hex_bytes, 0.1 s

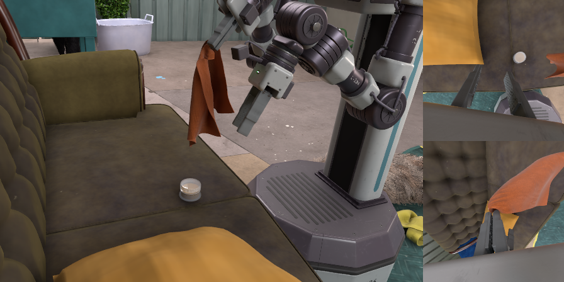R 9 172 827, -54 72 -42, 53 69 49, 2. L 75 285 642, -42 89 -18, -8 16 98, 47. Camera 926, 3 44 90, 100 -7 0

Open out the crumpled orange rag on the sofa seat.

7FC7FE7FA800800800F2F8058018008008008008D3
